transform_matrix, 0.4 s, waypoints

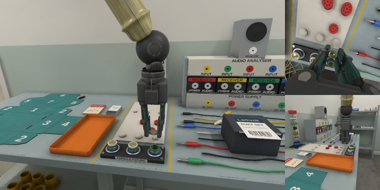R 427 -606 64, -1 0 -100, -45 -89 1, 24. Base. Camera 5 -450 316, 91 -27 -31, -29 -96 -3
matrix: 0.892 -0.452 -0.005 0.427 -0.452 -0.892 -0.003 -0.606 -0.003 0.005 -1.000 0.064; gripper: 0.024
base: 0.000 0.000 0.000

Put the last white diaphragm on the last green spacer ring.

matrix: 0.892 -0.452 -0.008 0.423 -0.452 -0.892 -0.003 -0.605 -0.006 0.007 -1.000 0.063; gripper: 0.023
